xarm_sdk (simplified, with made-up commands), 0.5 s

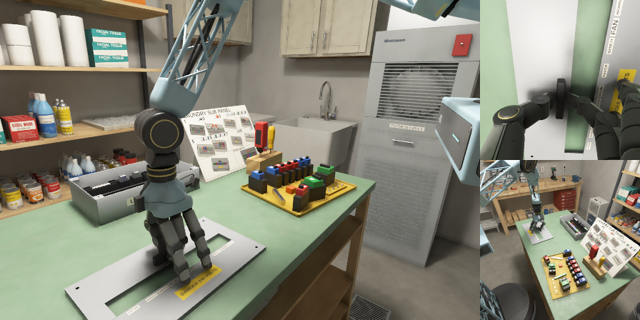R 660 247 36, 0 0 -100, -99 17 0, 7, tips 0 -15 175, 30 98 176, 0 15 177, -30 98 176. Camera 252 626 424, 47 -82 -31, -86 -50 1
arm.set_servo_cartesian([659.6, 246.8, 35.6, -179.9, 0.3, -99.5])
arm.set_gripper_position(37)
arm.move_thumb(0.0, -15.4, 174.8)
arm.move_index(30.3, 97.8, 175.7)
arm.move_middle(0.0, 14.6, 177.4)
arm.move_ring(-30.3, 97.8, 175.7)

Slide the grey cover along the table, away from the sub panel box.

arm.set_servo_cartesian([610.9, 255.4, 37.4, -180.1, 0.1, -99.5])
arm.set_gripper_position(0)
arm.move_thumb(0.0, 14.5, 157.7)
arm.move_index(30.3, 97.7, 175.8)
arm.move_middle(0.0, -32.8, 145.5)
arm.move_ring(-30.3, 97.7, 175.8)
